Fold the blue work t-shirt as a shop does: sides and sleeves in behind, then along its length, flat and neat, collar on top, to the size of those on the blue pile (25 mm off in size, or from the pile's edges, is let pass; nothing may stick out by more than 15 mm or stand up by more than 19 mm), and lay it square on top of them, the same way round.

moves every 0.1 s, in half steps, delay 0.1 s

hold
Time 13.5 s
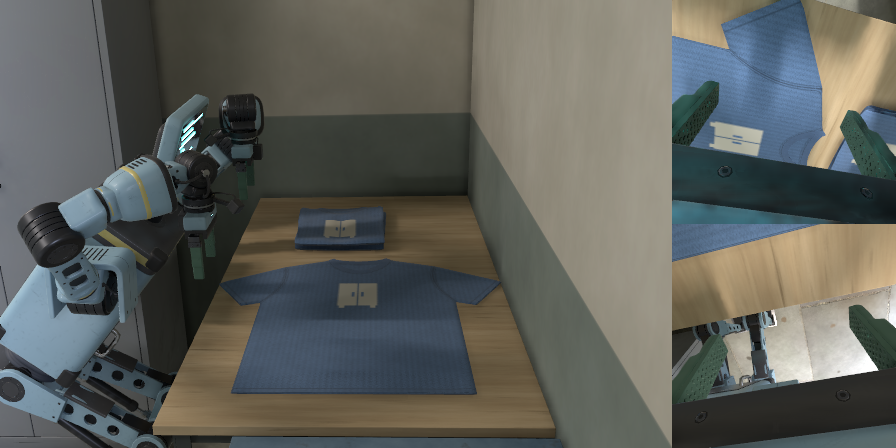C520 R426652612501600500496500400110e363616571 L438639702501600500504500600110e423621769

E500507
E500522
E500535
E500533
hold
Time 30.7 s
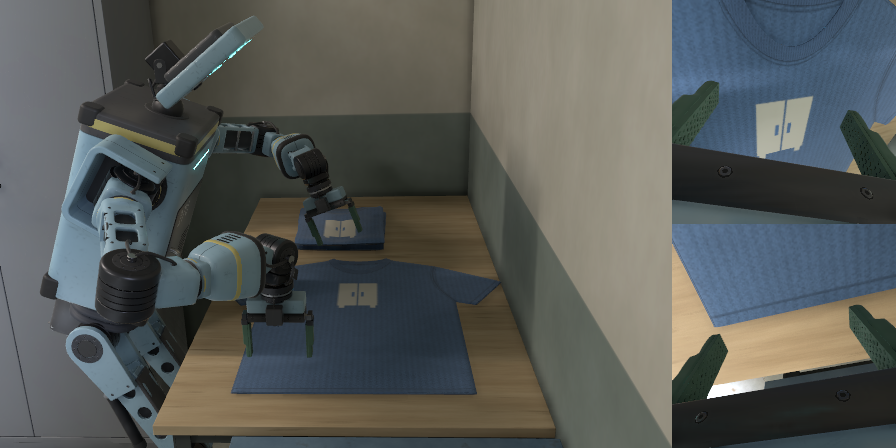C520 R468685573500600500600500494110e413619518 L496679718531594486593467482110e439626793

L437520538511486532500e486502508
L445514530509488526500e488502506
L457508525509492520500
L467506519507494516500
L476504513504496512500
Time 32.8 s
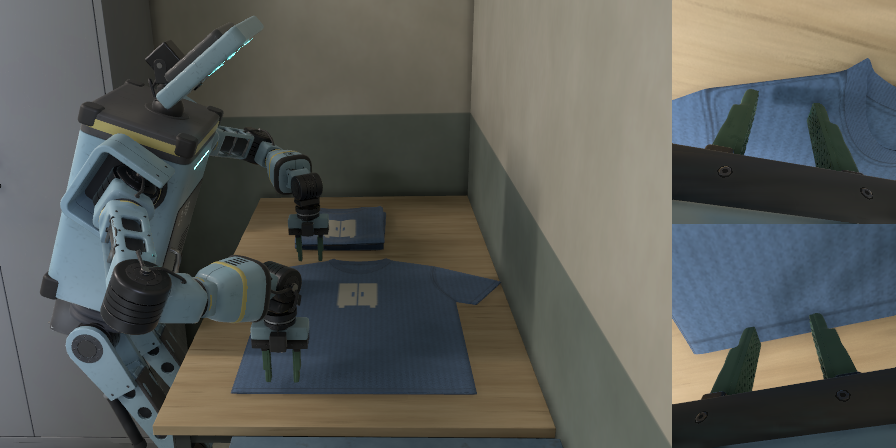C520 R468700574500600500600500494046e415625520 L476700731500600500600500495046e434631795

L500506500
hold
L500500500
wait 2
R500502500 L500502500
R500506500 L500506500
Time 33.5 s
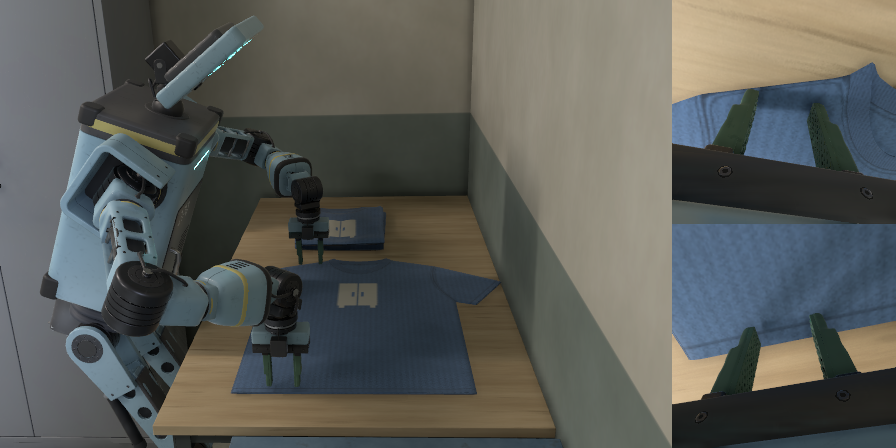C520 R468702574500600500600500494046e415626521 L476702731500600500600500495046e434632794

L500508500
R500506500 L500506500
R500506500 L500506500
R498506500 L500506500
R500506500 L500506500
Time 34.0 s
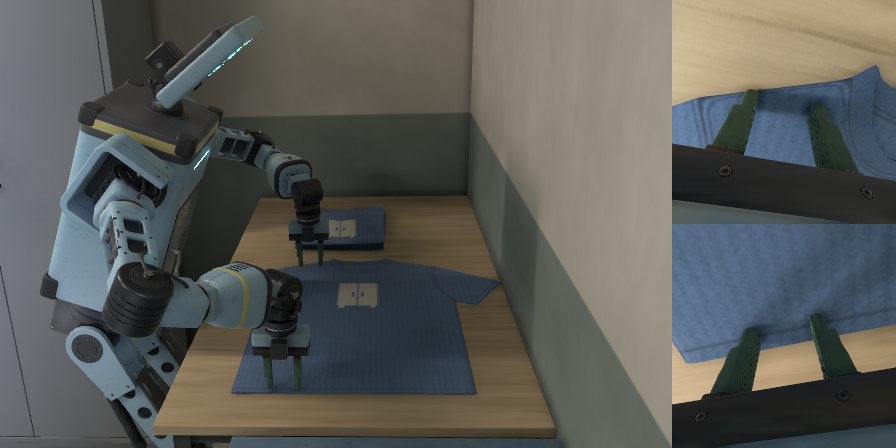C520 R468704574500600500600500494046e416627521 L476704731500600500600500495046e434632794

R500506500 L500506500
R500506500
R500506500
R500506500
L500506500
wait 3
R500506500500500502495 L500506500500500500495
hold
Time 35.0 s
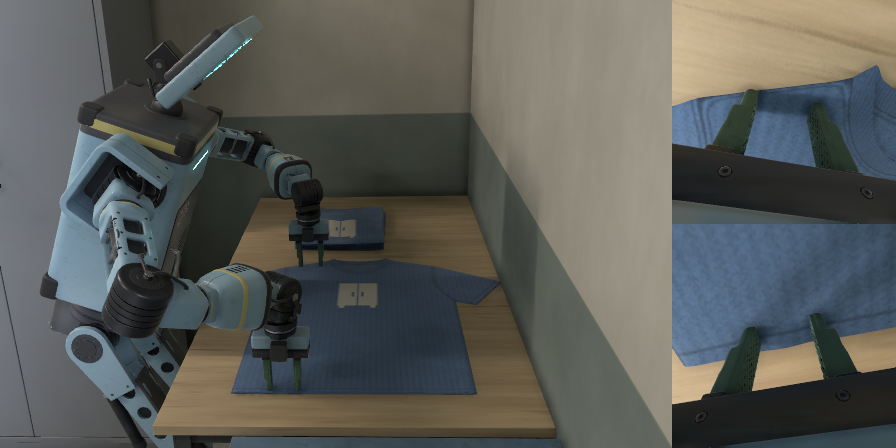C520 R468705574500600500600500494046e416627521 L476704731500600500600500495046e434633794

hold
R500504500
R500504500500500500495 L500506500500500500495
hold
hold
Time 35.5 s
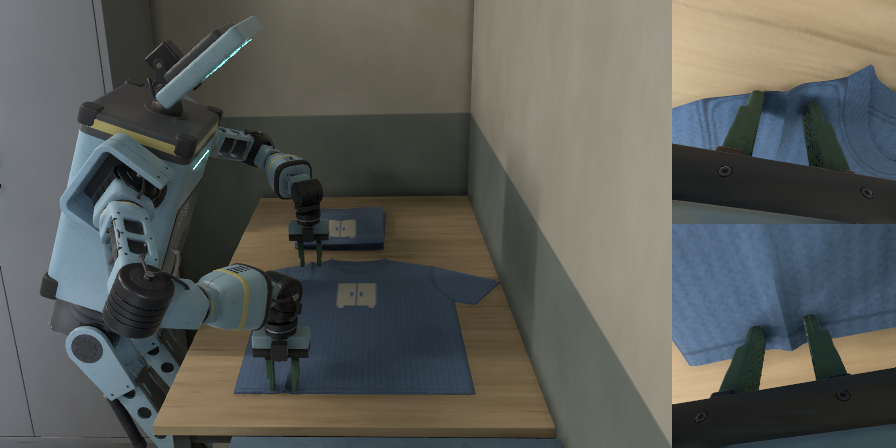C520 R468705574500600500600500495036e416627521 L476704731500600500600500495036e434633794

R500506500 L500504502
R500506500500500502494 L500504502500500502494
L500506500
hold
hold
R498506500500500500495 L500506500502500500495
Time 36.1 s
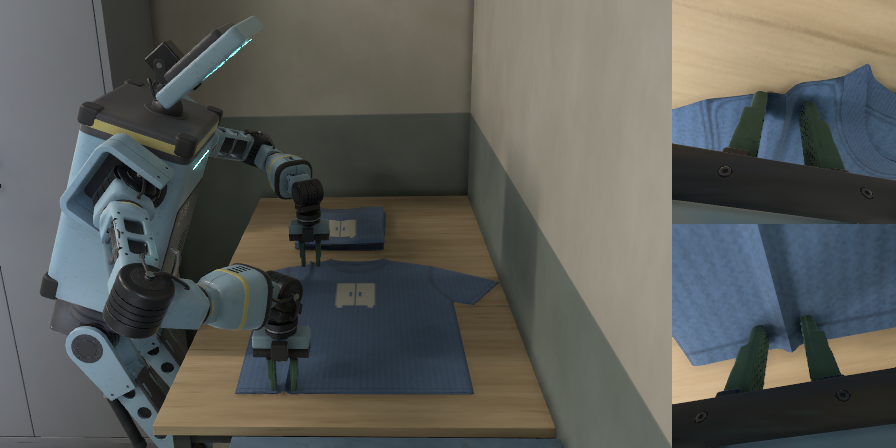C520 R468705574500600500600500495031e416627521 L476704731500600500600500495030e434633794

hold
L498506500
hold
R498504500500500502495 L498506500500500500495
hold
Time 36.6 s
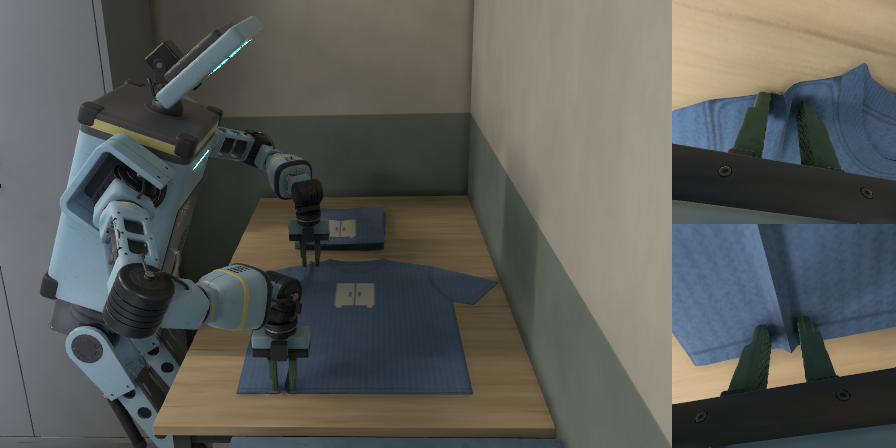C520 R468705574500600500600500495021e416627521 L476704731500600500600500494021e434633794

R500506498
hold
R500506498500500500495 L498506500500500502495
hold
hold
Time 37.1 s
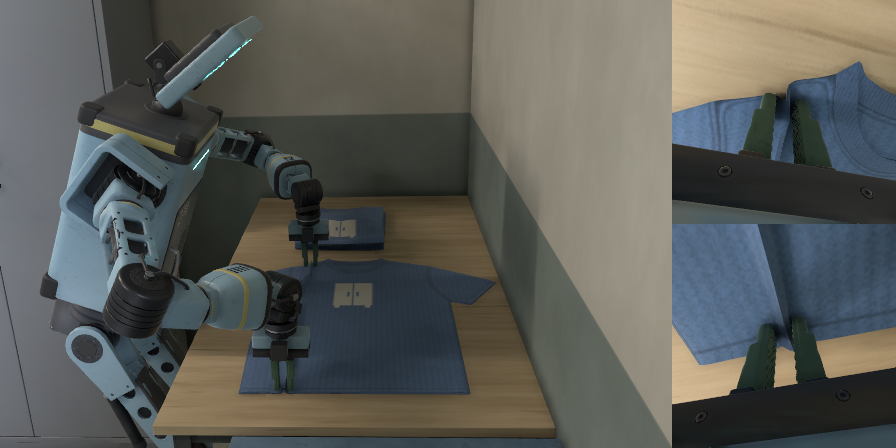C520 R468705574500600500600500495016e416627521 L476704731500600500600500494016e434633794

hold
R500504500500500502494 L500506500500500500494
hold
R500506498500500500500
hold
R500506500500500500497 L500506502500500502497
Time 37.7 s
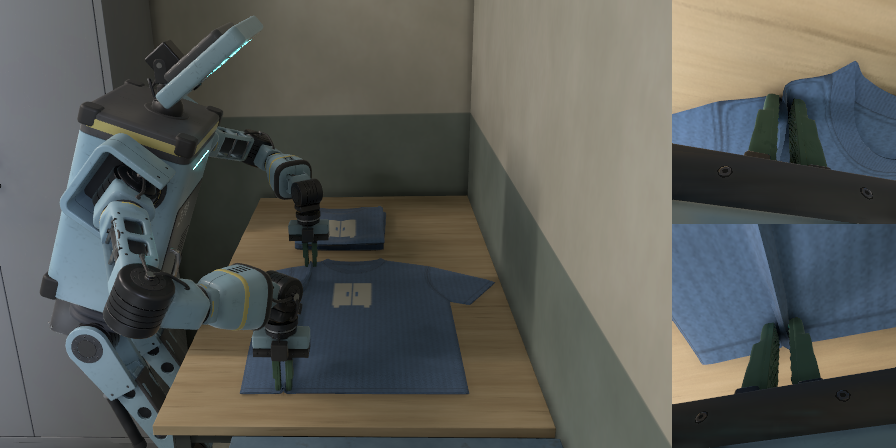C520 R468705574500600500600500495011e416627521 L476704731500600500600500494011e433633794

R500506500500500500497
hold
hold
R498506498500500502495
hold
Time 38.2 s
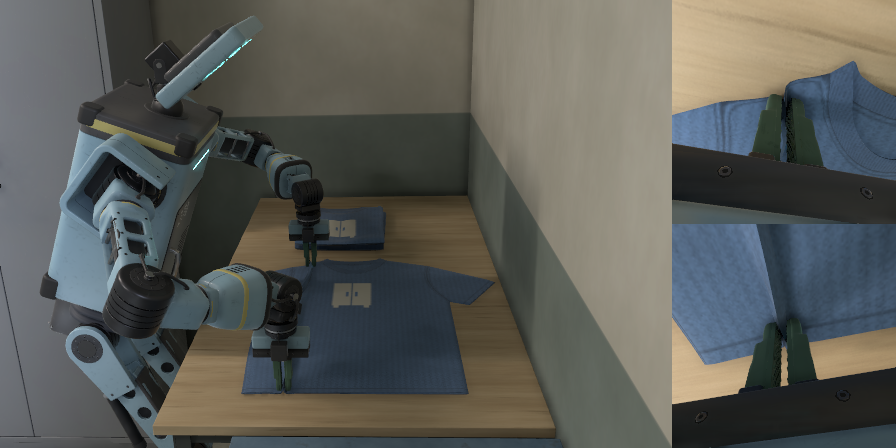C520 R468705574500600500600500495004e416627521 L476704731500600500600500494007e434633794

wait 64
L500500500500500500500
hold
L502502500500500500495
hold
hold
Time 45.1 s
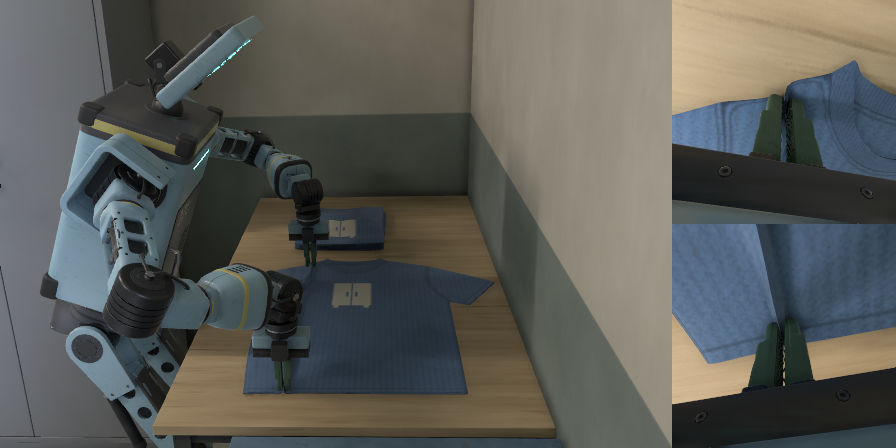C520 R468705574500600500600500495004e416627521 L476704731500600500600500494005e433633794

L500500500
hold
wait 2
L500502500500500500510
L500502500500500500504
hold
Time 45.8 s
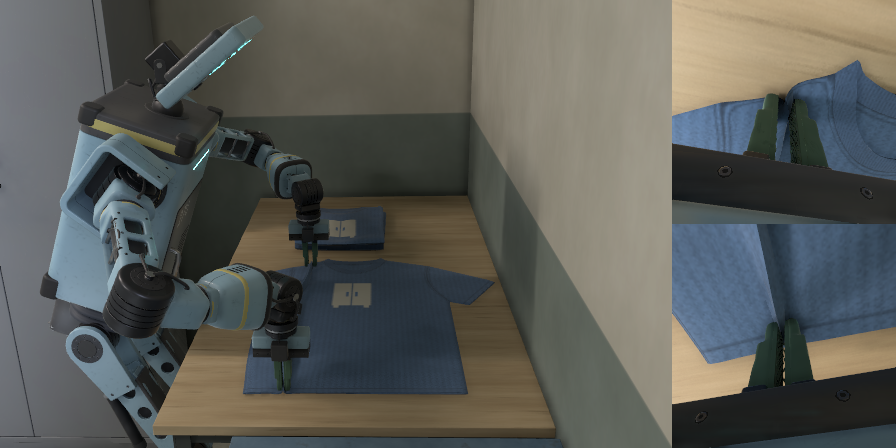C520 R468705574500600500600500495004e416627521 L476704731500600500600500494013e433632794

hold
L500500500500500500497
hold
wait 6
R500498498 L502498500502498500500
R502490498 L504492502
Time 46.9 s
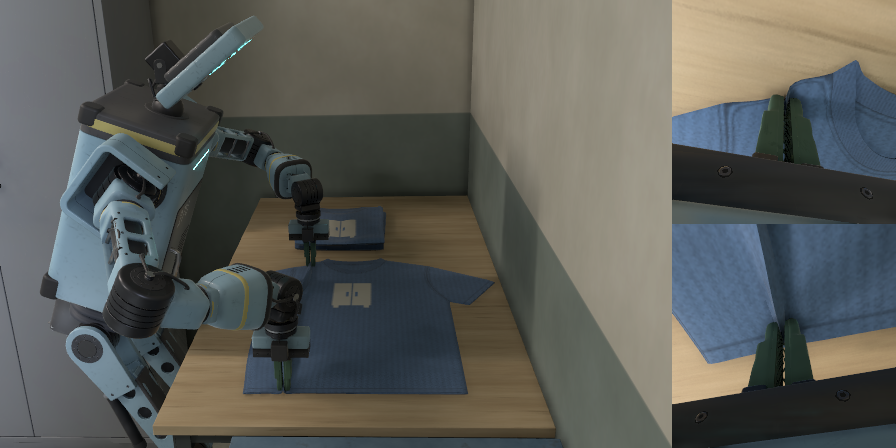C520 R468705574500600500600500495004e416627521 L476704731500600499600500494004e433632794

R506484498 L506486502502498500500
R508480498 L508482502
R516472497 L516476499
R526466499 L526468499
R532464499 L532464501
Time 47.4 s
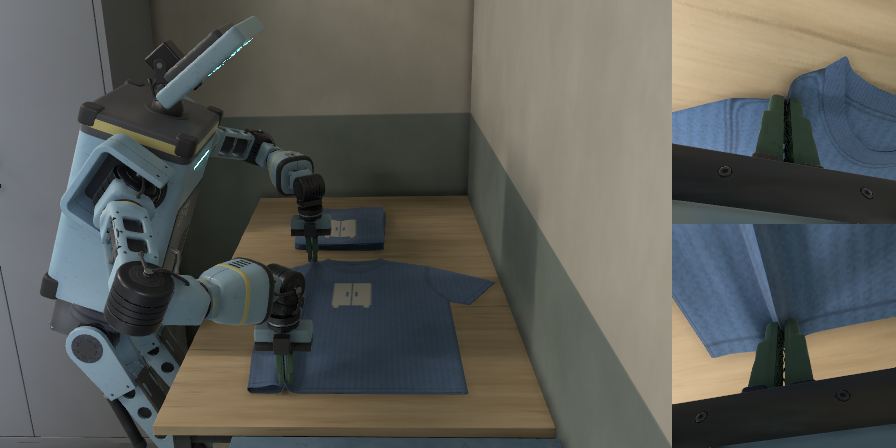C520 R470700573499600500600501495004e416626521 L478699732500600501600500495004e435631794

R532464497 L532464499
R532462497500500498500 L532462499
R530464499 L530464501
R532462499 L530464501
R532462499 L532464501
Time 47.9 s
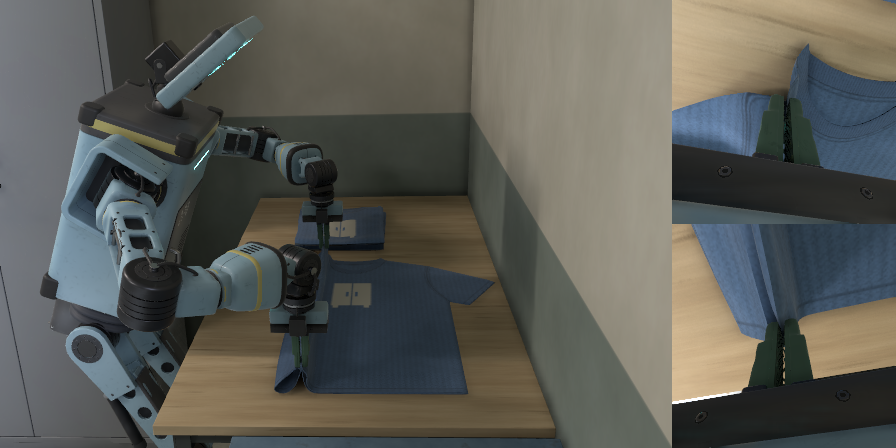C520 R479690573500600500600500495004e421625522 L487689731500600501600500495004e439629792

R532464497 L532462499
R530464497 L532462499
R530464497 L530464499
R532462499 L530464501
R532462499 L532464501
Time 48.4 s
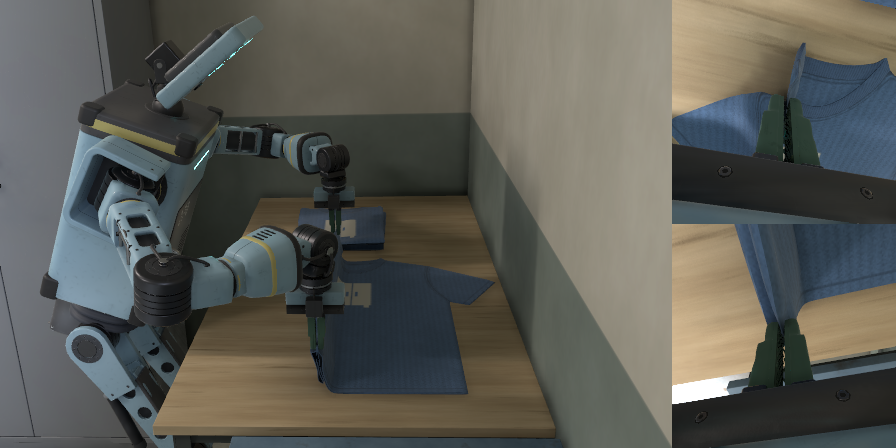C520 R487679572500600500600500495004e426623524 L495679731500600501600500495004e444627789

R530466497 L530464501
R518480497 L518478501
hold
hold
hold
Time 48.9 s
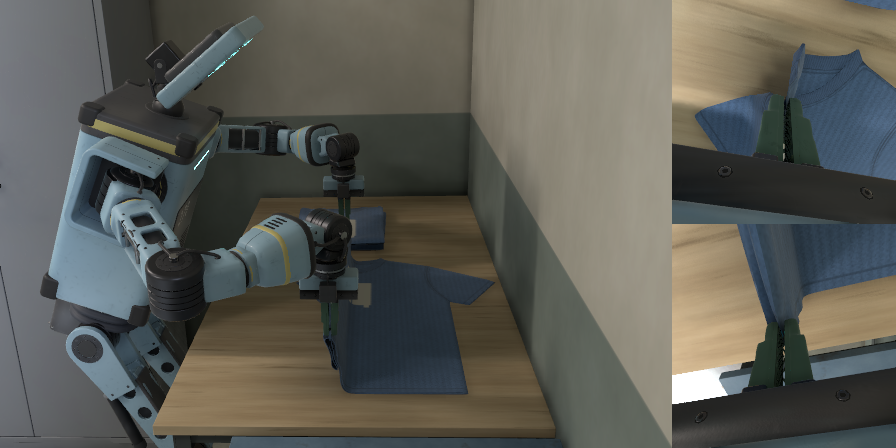C520 R493673572500600500600500495004e431622526 L501672731500600501600500495004e448625787

R500500500
hold
L500500500
hold
hold
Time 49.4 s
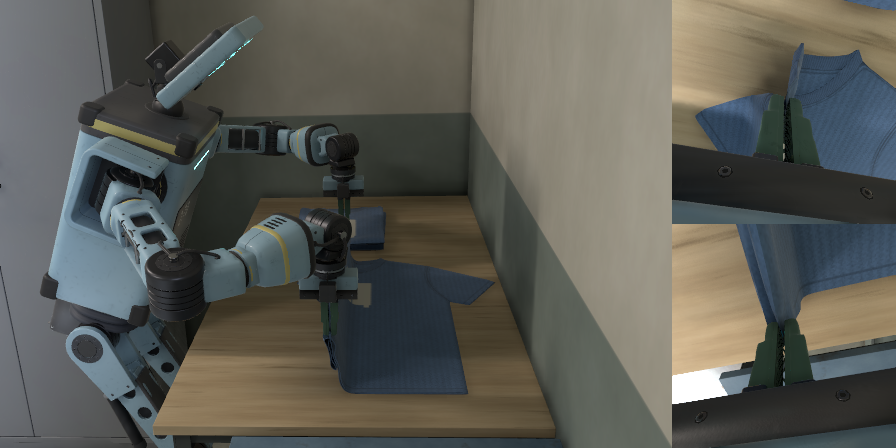C520 R493672572500600500600500495004e431622526 L501672731500600501600500495004e448625787

hold
hold
hold
hold
R512484498 L512486500
R526470497 L524470499
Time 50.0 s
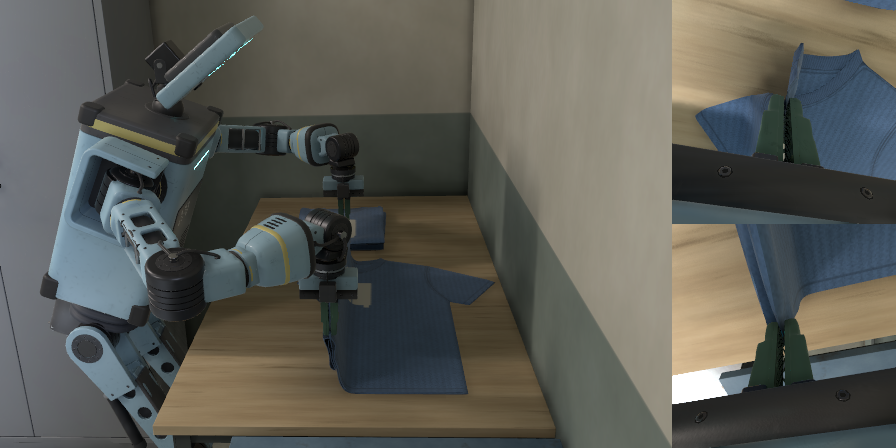C520 R493672572500600500600500495004e431622526 L501672731500600501600500495004e448625787

R532464499e524484511 L532464501
R530466499 L530466501
R530464497 L530464499
R528464497 L528466499
R530464499 L530466499e518482487
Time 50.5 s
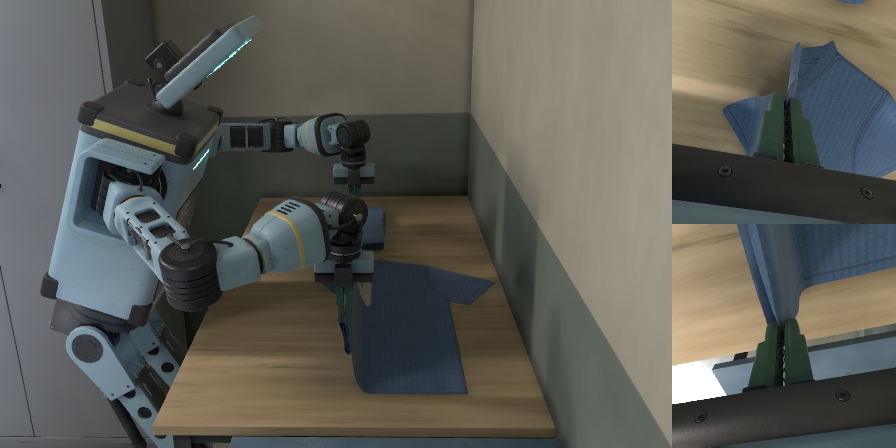C520 R501663572500600500600500495004e437619529 L509662731500600501600500495004e453622783

R530464499 L530466501e518478487
R530464499 L530464501
R530464497500500498500 L530464501
R528466497 L530464499500500498500
R530464497 L528466499
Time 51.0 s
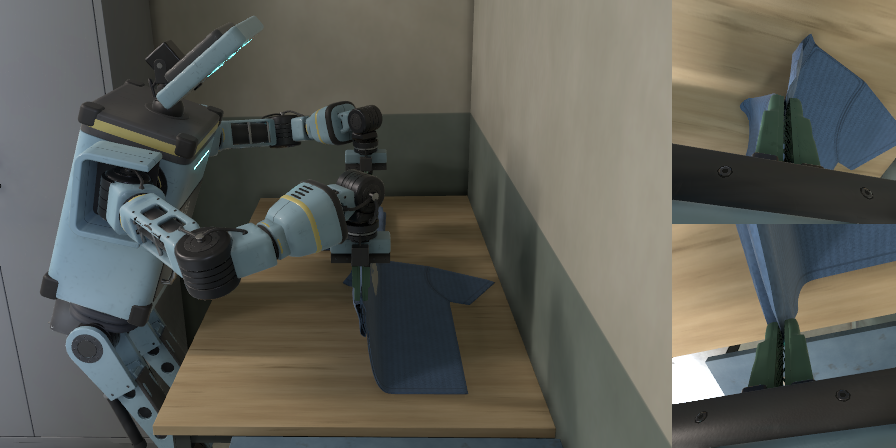C520 R510653571500600500600500494004e443616533 L517653731500600501600500495004e458617779

R530464497e523472515 L528466499e517472483
R530466499e521464515 L530466501500500500500e515464483
R530466497e521468517 L530464501e517468481
R528464497e521470517 L530464499
R528466497e519466517 L528468499
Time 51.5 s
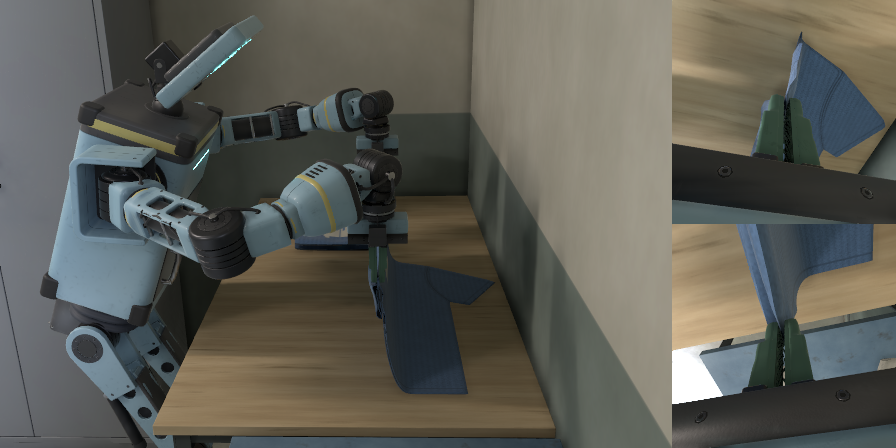C520 R518643571500600500600500495004e449609538 L525643731500600500600500495004e463609774

R528466499 L526466501e513472480
R518478499 L518480501e508478488
L506494500
hold
hold
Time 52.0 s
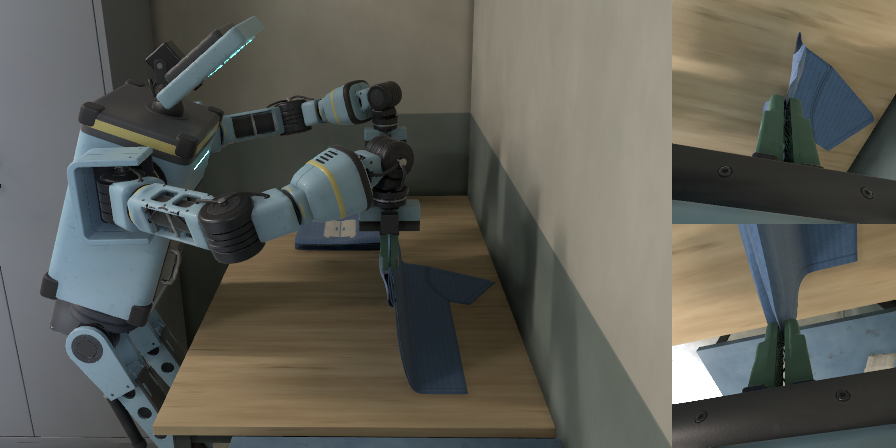C520 R522638571500600500600500495004e453604542 L530638730500600501600500495004e466605770

hold
hold
hold
hold
hold
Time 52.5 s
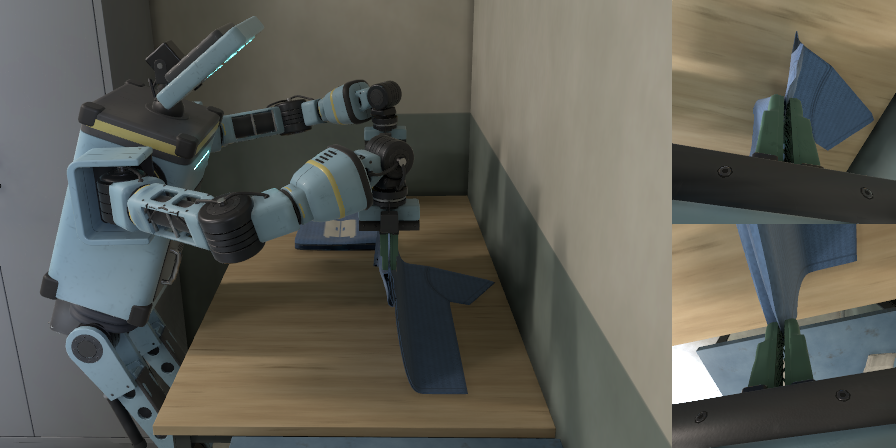C520 R522638571500600500600500495004e453604542 L530638730500600501600500495004e466605770

hold
hold
hold
hold
hold
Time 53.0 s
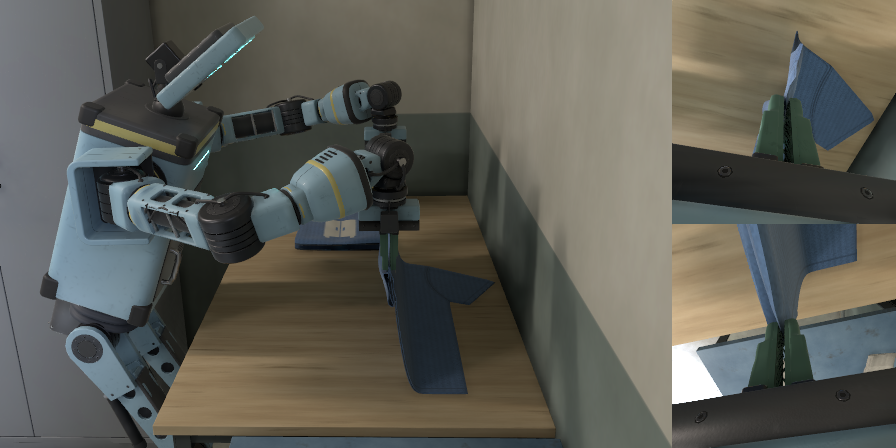C520 R522638571500600500600500495004e453604542 L530638730500600501600500495004e466605770

hold
hold
hold
hold
hold
hold
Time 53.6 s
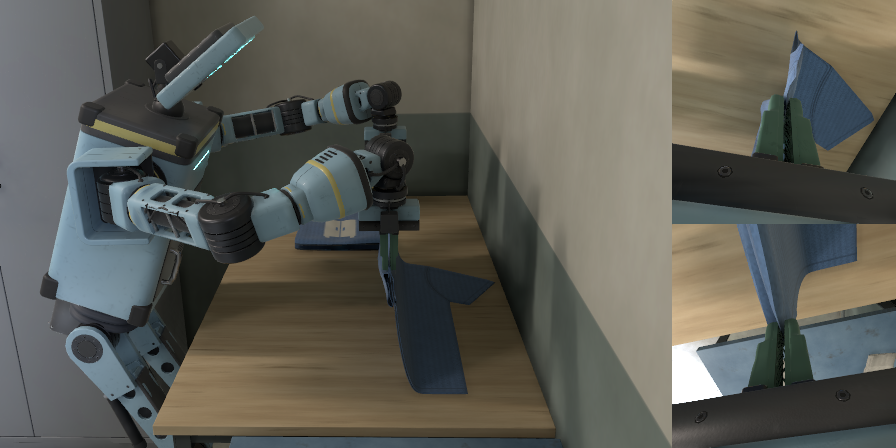C520 R522638571500600500600500495004e453604542 L530638730500600501600500495004e466605770

hold
hold
hold
hold
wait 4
R498510498500500498500 L500510502500500498500
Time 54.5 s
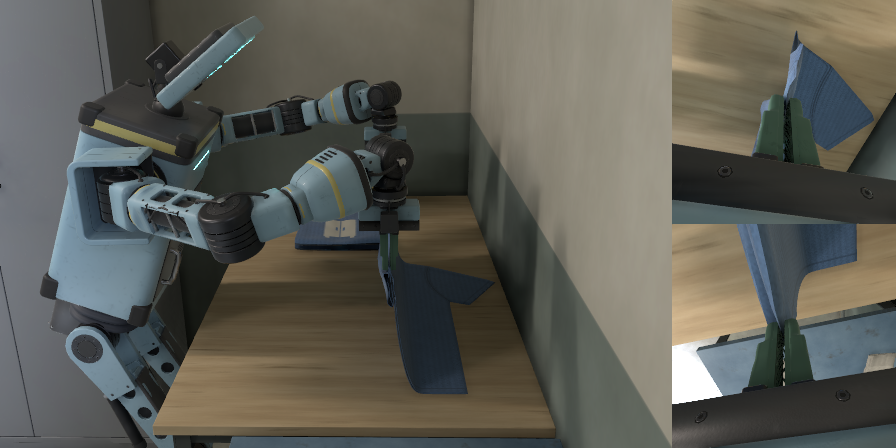C520 R522638571500600500600500495004e453604542 L530638730500600501600500495004e466605770

R498522498 L498520502
R496526498500502496500 L496524502500502498500
R496524500 L498522500
R498524498500500496500 L498522500498500496500
R496526498 L496524502
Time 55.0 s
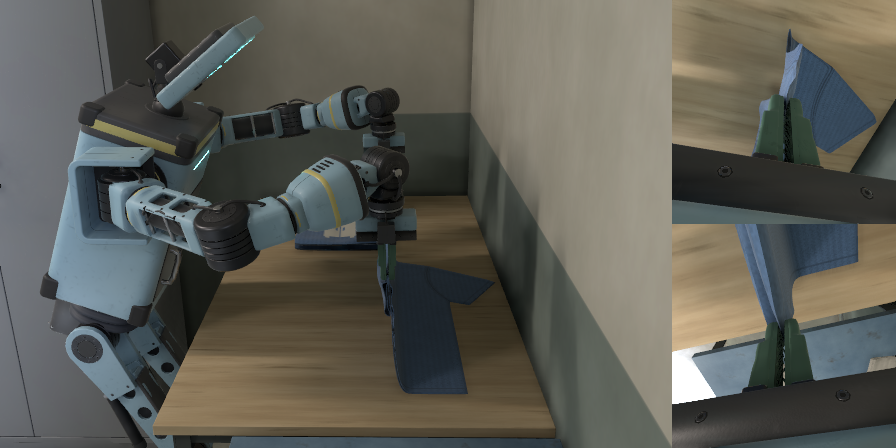C520 R522643571503600500600497494004e451607539 L529643730502600500600498494004e465607771

R484524501498500496500 L484522503500500496500
R472522501498500496500 L472520501502500496500
R464520499500500496500 L466518501500500494500
R464520501500500496500 L466518501
R466520501500500496500 L466520503500500496500
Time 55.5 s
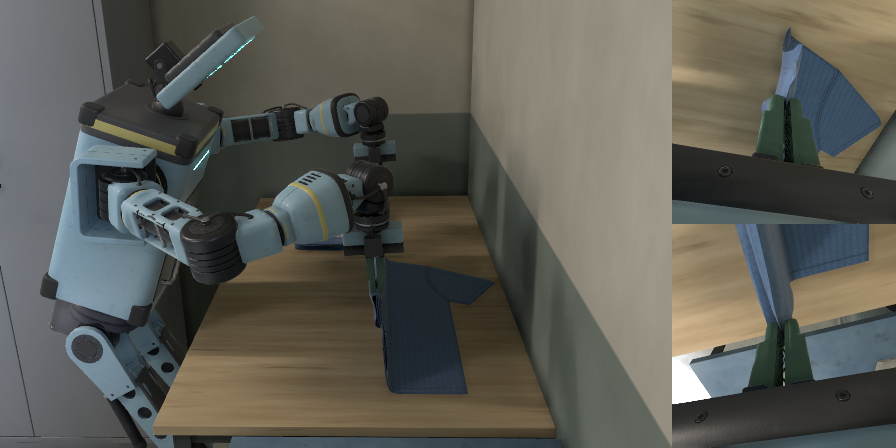C520 R515650570507600500600493494004e446610535 L523649731507600499600493494004e461611777

R468522501500500496500 L466520501500500496500
R468522501500500496500 L468522501500500496500
R470524501500500496500 L472524503500500496500
R472526499500500496500 L472526503500500496500
R472526501500500496500 L472526501500500496500
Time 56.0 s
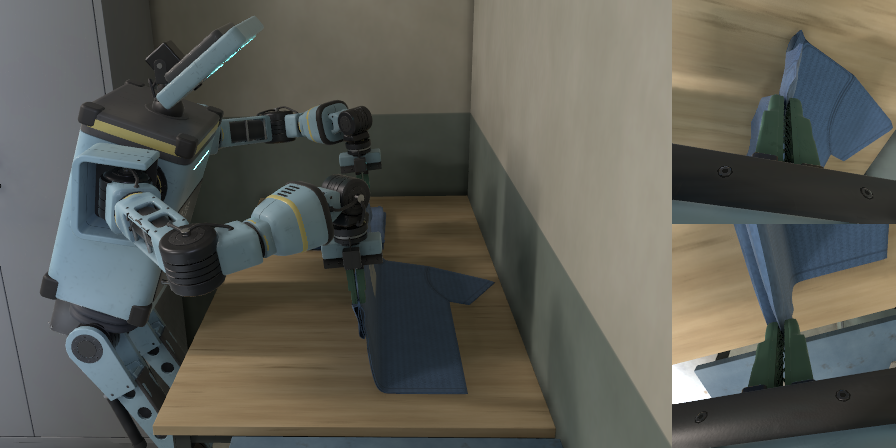C520 R507656571511599499599489494004e438613529 L515655731511599499599489494004e454614784

R472524501 L472524501500500496500
R474526501500500496500 L472524501
R474526499500500496500e473498485 L474524501500500496500e479500517
R472526501500500496500 L474524501
R472522501500500496500 L474522503500500496500
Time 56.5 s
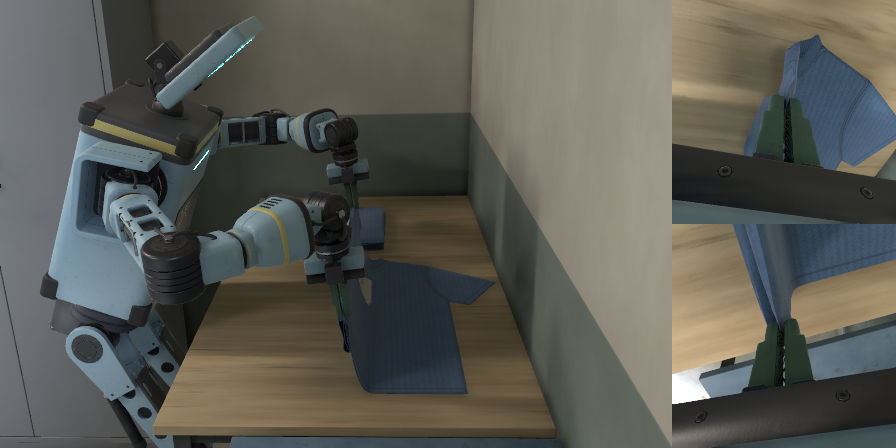C520 R500663571514599499599486494004e431614525 L508662731514599499599486494004e448617789

R472526501500502496500 L472526501500500496500
R474524501500500496500 L472526501500500496500
R474526499500500496500 L472524501500500496500
R472526499500500496500 L472524501500500496500
R474524501500500496500 L476522501500500496500
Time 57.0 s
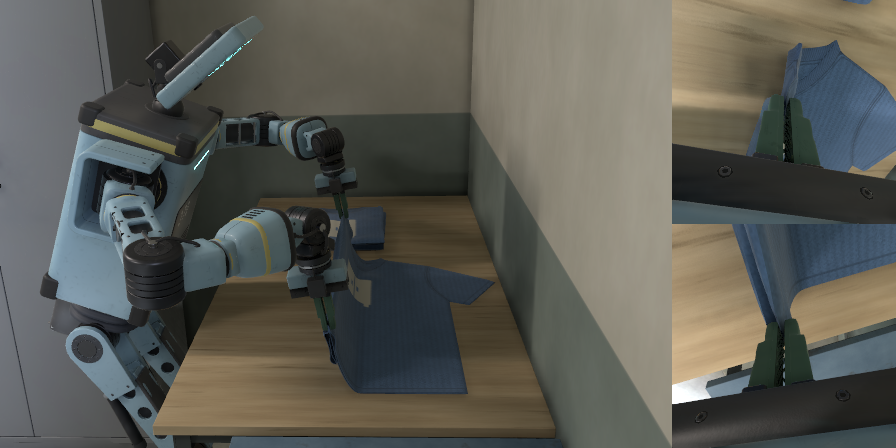C520 R492670571518598500598482494004e424615522 L500669732518598499598482494004e442618793

R484514501 L484514503
hold
hold
hold
hold
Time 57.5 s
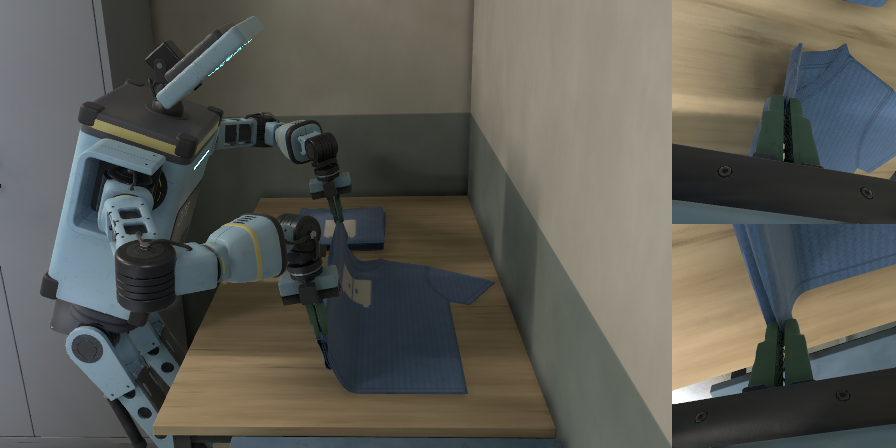C520 R490672571519598500598481494004e420616520 L497672732519598499598481494004e440619794

hold
hold
hold
hold
L500500500
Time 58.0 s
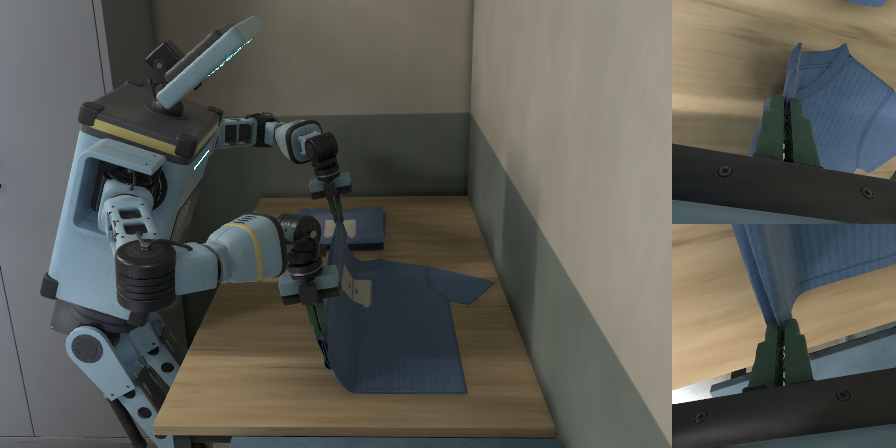C520 R490672571519598500598481494004e420616520 L497672732519598499598481494004e440619794

hold
R498504500 L498506500
R494516500 L494516500502500498500
R490526500498500498500 L490526500
R490528500 L488528500502498498500
R486524500500500498500 L486524502500498496500
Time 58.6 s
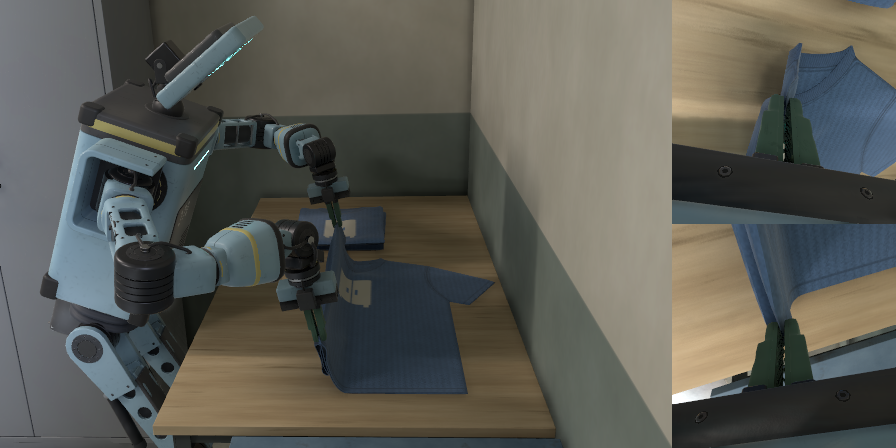C520 R488676572520598499598480495004e420616520 L496676732520598499598480494004e439620795

R478520501500500498500 L478520501500500496500
R470518501500500496500 L470518501
R470518501500500496500 L470518501500500496500
R470518501 L470518501500500496500
R470516501500500496500 L470516501
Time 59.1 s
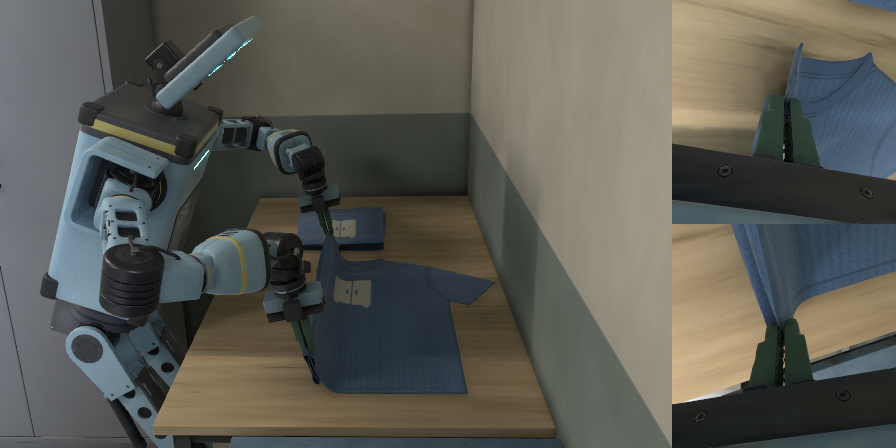C520 R482682572523597499597477495004e415617519 L489681732523597499597477495004e435622797

R470518501 L472518503500500498500
R474522501500500496500 L474520501500500496500
R474524501500500496500 L474522501500500494500
R474522501500500494500 L474522501500500494500
R474522499 L474524501500500496500
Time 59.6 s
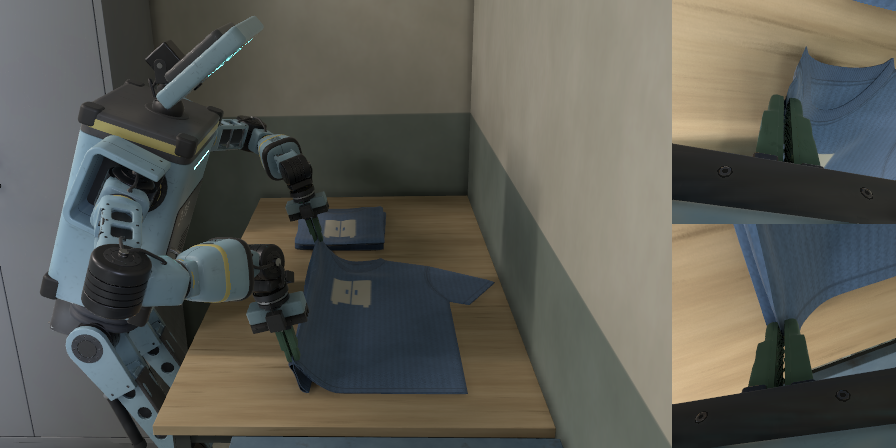C520 R474687572526597499596474495004e409616517 L482687732527596499596473495004e429622799

R476522501500500496500 L474522501500500496500
R476522501500500494500 L474522501500500496500
R474522501498500494500 L474522501502500496500
R474524501498500496500 L476522501500500494500
R476524501500500496500 L476524501500500494500
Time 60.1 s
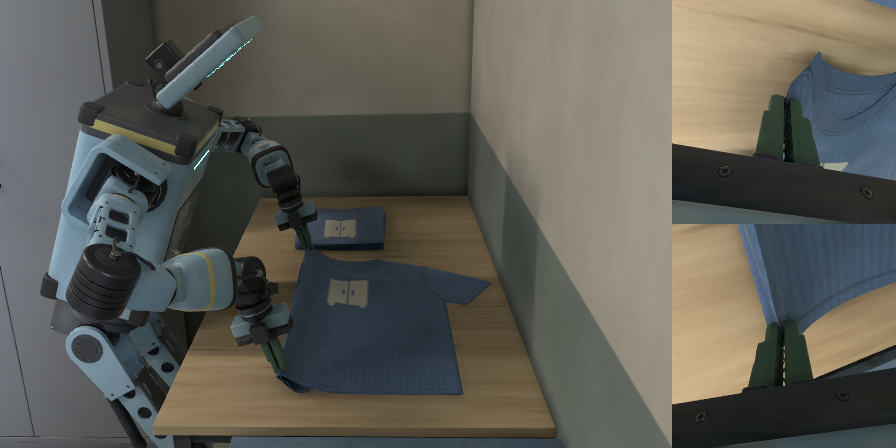C520 R467693573531595499595469495004e404616516 L475693732530595499595470495004e425624801

R476522501500500496500 L474524501500500496500
R474522501500500496500 L474522499500500496500
R476520501500500496500 L476520501500500496500
R480514501 L480514501
R482510501 L482508501
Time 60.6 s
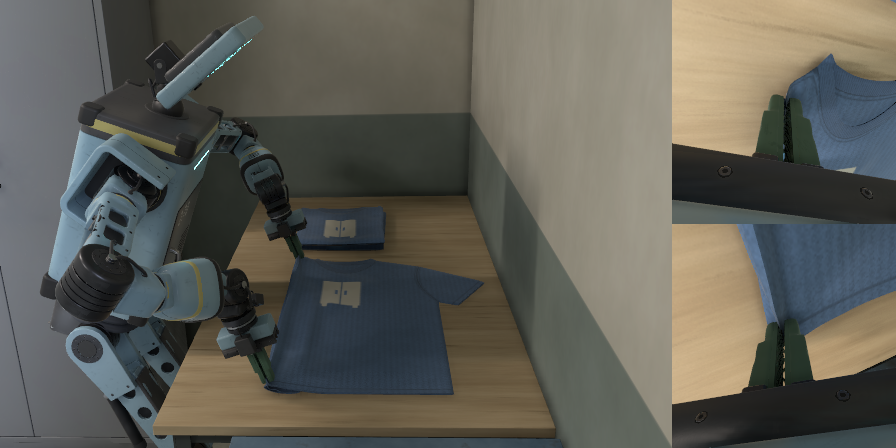C520 R461699573534594499594466495004e401616516 L468699733534594499594466495004e421625802

R484508501 L482508501
R482508501 L484508501
R482508501 L484508501
R486506500 L486506500
L492504500
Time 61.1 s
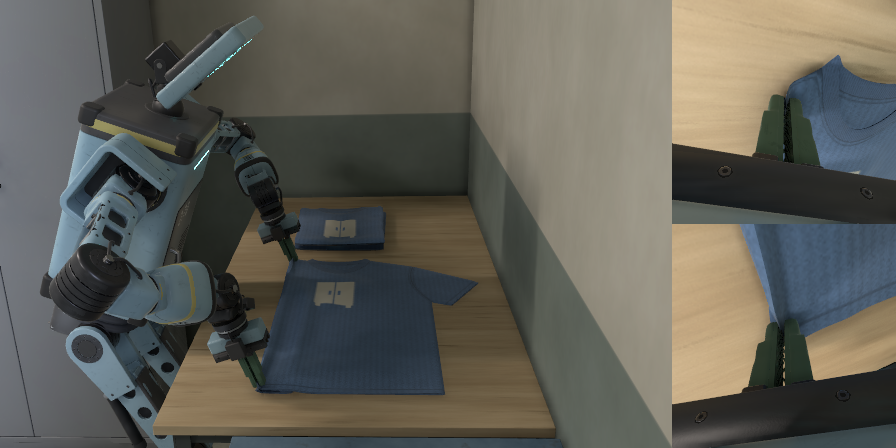C520 R456701573534594499594466495004e399616516 L464701733534594499594466495004e419626802

hold
hold
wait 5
R498500500500502500510 L498498500500500500510
R496498500500502502518 L498496500500500502518
R496498500500500502500 L498496500
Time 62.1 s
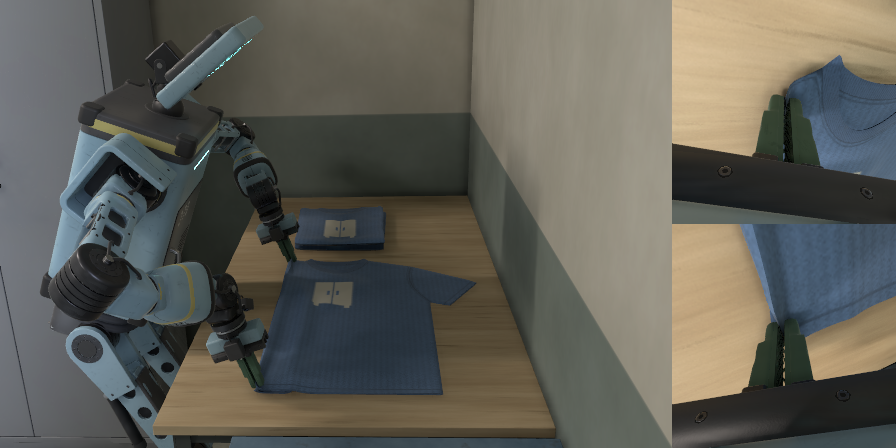C520 R456702573534594499594466495006e399616516 L463701733534594499594466495005e419626802

R498496500500500502508 L498496500500500502509
R496494500500500502500 L494494500500500504500
R494492500500500504506 L494492500500500504506
R492492500500500506500 L494494502500500506500
R494492500 L496496502
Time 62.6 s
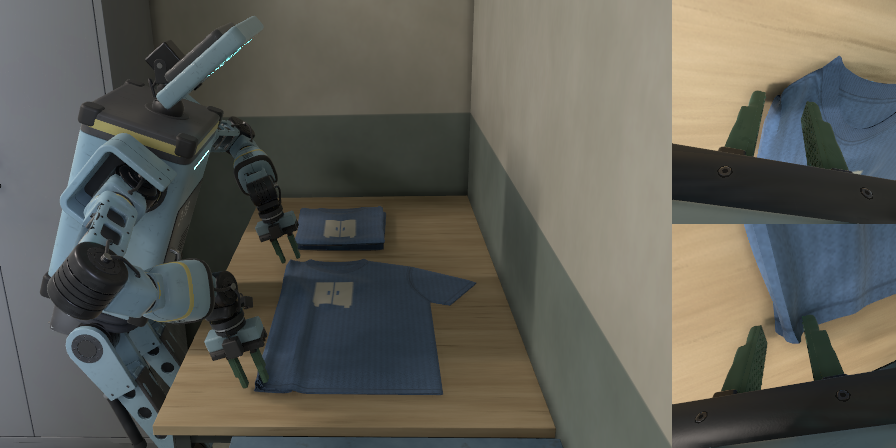C520 R454700573531595498595469494034e398615515 L462699733532595499595468495034e419625803

R494484500500500506500
R496476500500500508500 L500500500500500502500
R500482500
R500494500500500502503
hold
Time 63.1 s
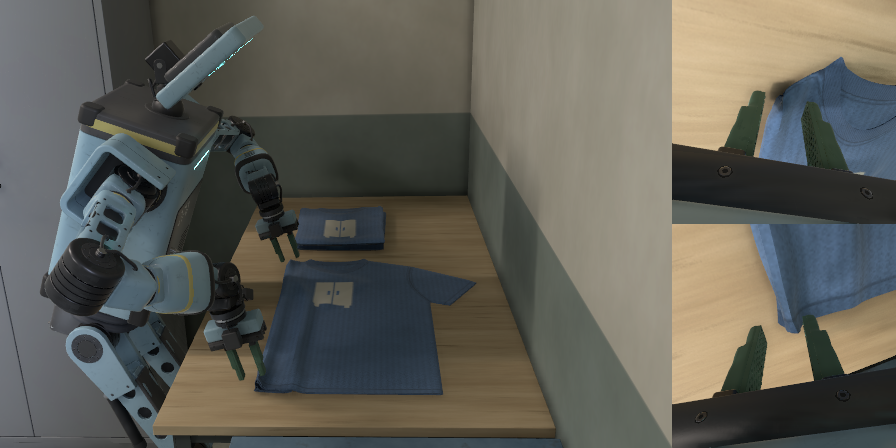C520 R453696573526596499596474494034e398613515 L462699733529596499596471495034e419624803

hold
hold
hold
R506500500500500500503 L506498500500500500506
R514498500 L514496500
R528494499502500502500 L528494499500500504500e520496495
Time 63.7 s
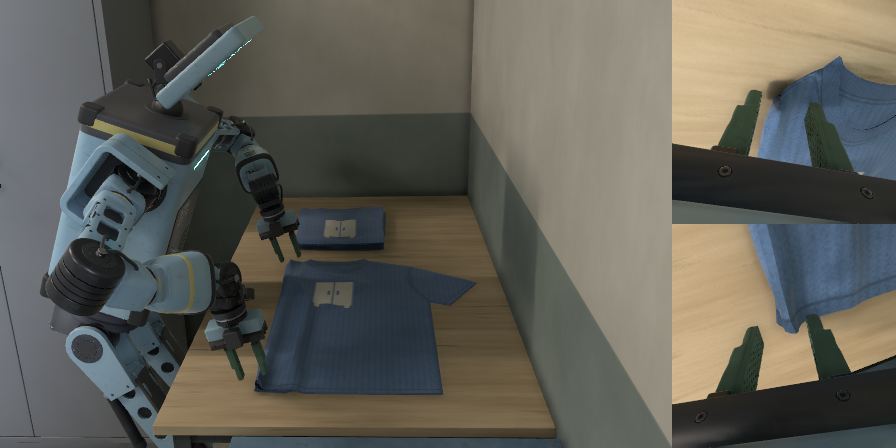C520 R454696573526597499596474494040e398613515 L462699733529596499596471495040e419624802

R542492497502500504500 L542492499500500506500
R554492498500500506500 L556490496500500506500
R566490498500498508500 L564488496500500508500
R576488498500498510503e558516512 L576484496500500510500
R584486495500500510500 L586482495500500510503
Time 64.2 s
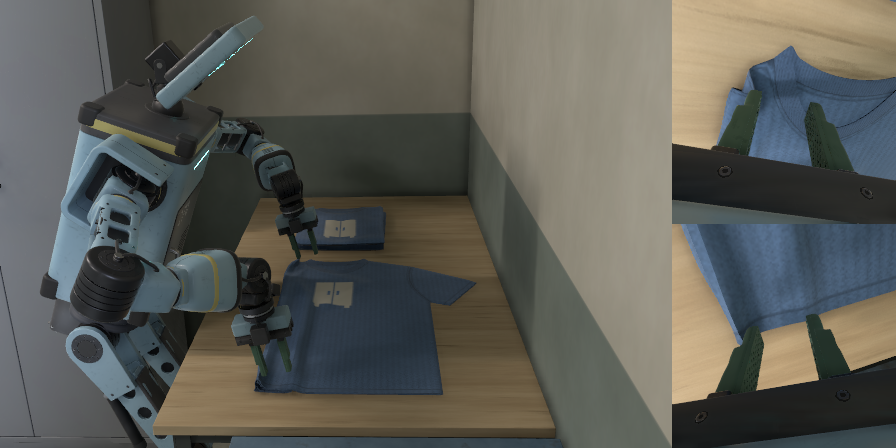C520 R468694573521598500598479495040e406617517 L476696732523597499597477495040e427625800

R592484495500500508500 L592482495500500510500
R594484495500500510500 L592482495500500512500
R596484495500500510500 L596480495500500512500
R596484497500500510500 L596480495500500510500e565498454
R592484497500500508503 L590482495500500510500e562494452
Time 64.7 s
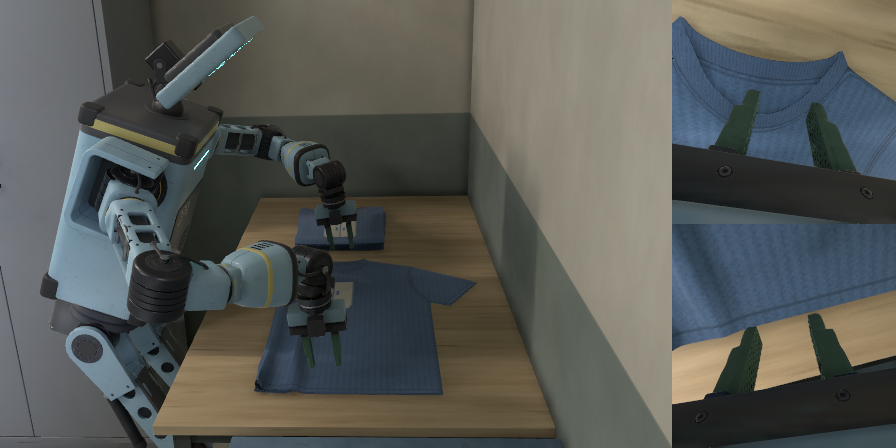C520 R493690572511599500599489495043e424622523 L501691730512599500599488494043e443627790

R588484495500500508500 L586484495500500510500
R578486495498500508500 L578486495500500508503
R572486496498500506500e557496540 L570486496500500508500
R558490496500500504500e547494536 L558488498500500506500
R546492497500500504500e537496531 L546490499500500504500
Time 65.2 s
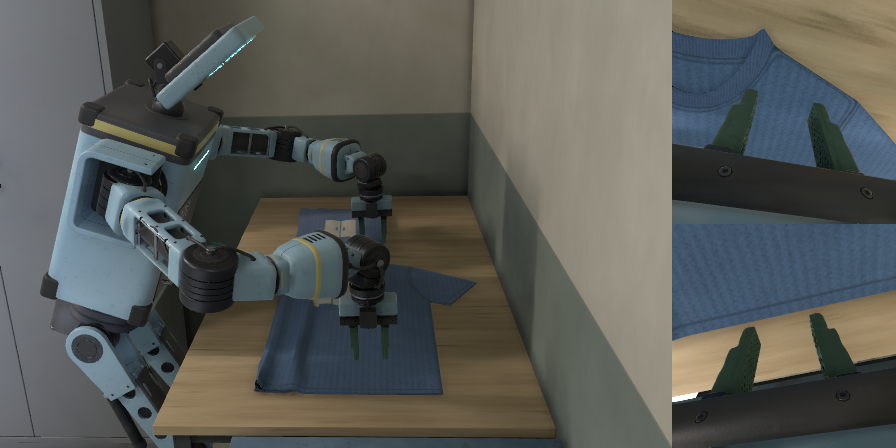C520 R514686571503600500600497495046e443623534 L523686729502600499600498494046e458626777

R532494499 L532492499500500502500
R520498499500500502500 L518498499500500502500
R510496500 L510496500
hold
hold
